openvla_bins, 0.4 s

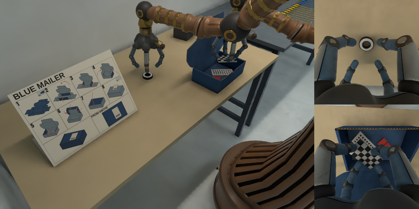R 366 -258 1205, 1 73 68, -100 2 -1, 78, tips 0 -49 177, 31 -1 178, 0 48 178, -30 -1 178. L -53 -214 1220, 1 74 68, 2 68 -74, 81, tips 0 50 179, 51 0 179, 0 -50 179, -50 0 179. Base. Camera 748, -1 -74 -68

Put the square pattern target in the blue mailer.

127 139 139 128 128 128 82 128 128 128 128 128 128 128 128 128 128 128 128 128 128 128 128 128 128 106 128 128 128 128 128 128 128 128 128 128 128 128 128 128 128
